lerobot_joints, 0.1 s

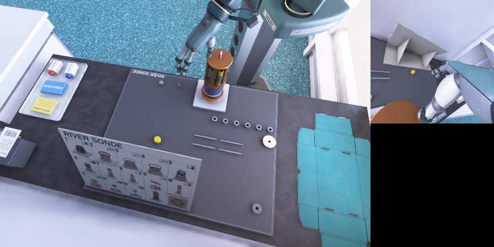R joints 70 10 119 8 0, 257 -488 282, 4 -9 -100, 34 -94 9, 96, tips 9 -7 122, 24 106 124, 6 107 125. Torso joints 612. Base. Camera 621 -610 732, -35 7 -93, 25 97 -2
{"j1.pos": 69.7, "j2.pos": 9.8, "j3.pos": 119.4, "j4.pos": 8.4, "j5.pos": 0.3, "grip.pos": 100, "thumb_x.pos": 9.2, "thumb_y.pos": -6.5, "thumb_z.pos": 121.6, "index_x.pos": 23.7, "index_y.pos": 105.9, "index_z.pos": 124.2, "middle_x.pos": 6.2, "middle_y.pos": 106.7, "middle_z.pos": 125.0, "t1.pos": 611.7, "forward.pos": 0.0, "left.pos": 0.0, "turn_left.pos": 0.0}

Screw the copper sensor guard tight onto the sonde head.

{"j1.pos": 69.1, "j2.pos": 7.7, "j3.pos": 121.1, "j4.pos": 8.8, "j5.pos": -3.8, "grip.pos": 100, "thumb_x.pos": 15.2, "thumb_y.pos": -11.5, "thumb_z.pos": 122.6, "index_x.pos": 24.5, "index_y.pos": 105.9, "index_z.pos": 124.3, "middle_x.pos": 6.1, "middle_y.pos": 106.9, "middle_z.pos": 124.9, "t1.pos": 611.9, "forward.pos": 0.0, "left.pos": 0.0, "turn_left.pos": 0.0}
